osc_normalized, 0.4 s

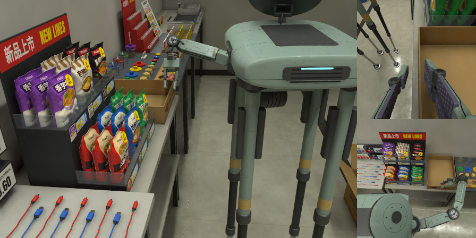R 552 426 930, -70 6 -71, 10 100 -1, 32. Base. Camera -1058 308 1568, 89 4 -46, 4 -100 -3

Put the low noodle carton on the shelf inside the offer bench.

[0.005, 0.039, -0.264, 0.012, 0.005, 0.004, 0.47, 0.000, 0.000, 0.000]
